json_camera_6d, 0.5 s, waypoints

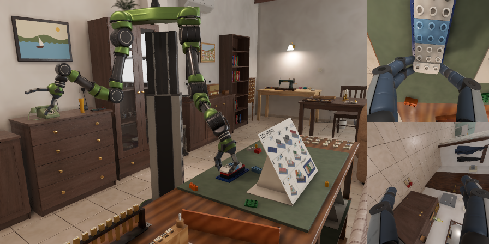R -809 -107 1474, -66 64 -40, -45 -76 -47, 126, tips 0 -75 146, 12 74 147, -12 74 147. L 207 227 1280, 0 98 20, 74 14 -66, 41, tips 0 27 143, 12 -31 146, -12 -31 146. Base. Camera 1350, -3 -98 -20
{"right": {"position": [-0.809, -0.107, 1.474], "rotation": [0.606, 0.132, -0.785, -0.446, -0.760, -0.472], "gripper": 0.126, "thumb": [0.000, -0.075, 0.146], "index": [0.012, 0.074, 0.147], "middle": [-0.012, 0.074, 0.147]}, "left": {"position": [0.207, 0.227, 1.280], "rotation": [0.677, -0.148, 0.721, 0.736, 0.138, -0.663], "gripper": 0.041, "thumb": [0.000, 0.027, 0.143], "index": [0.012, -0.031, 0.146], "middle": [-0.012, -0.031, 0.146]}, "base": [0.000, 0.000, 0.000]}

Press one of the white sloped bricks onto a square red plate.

{"right": {"position": [-0.808, -0.106, 1.470], "rotation": [0.606, 0.135, -0.784, -0.445, -0.759, -0.475], "gripper": 0.126, "thumb": [0.000, -0.075, 0.146], "index": [0.012, 0.074, 0.147], "middle": [-0.012, 0.074, 0.147]}, "left": {"position": [0.206, 0.223, 1.280], "rotation": [0.673, -0.155, 0.723, 0.739, 0.148, -0.657], "gripper": 0.026, "thumb": [0.000, 0.003, 0.135], "index": [0.012, -0.009, 0.141], "middle": [-0.012, -0.008, 0.140]}, "base": [0.000, 0.000, 0.000]}
